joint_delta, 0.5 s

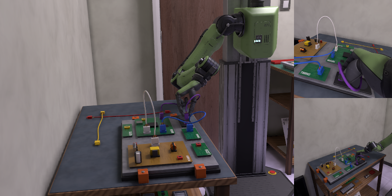R joints 4 41 121 -106 106, 461 -427 858, 43 -4 -90, -5 -100 2, 3, tips 14 34 124, 16 59 126, 6 45 62, -11 43 56. Torso joints 627. Base. Camera 1671 -613 1271, -96 3 -27, 4 100 -5

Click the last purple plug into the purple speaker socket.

R497497489518477497t502518494i503481493m500500501r500499500 B500500500
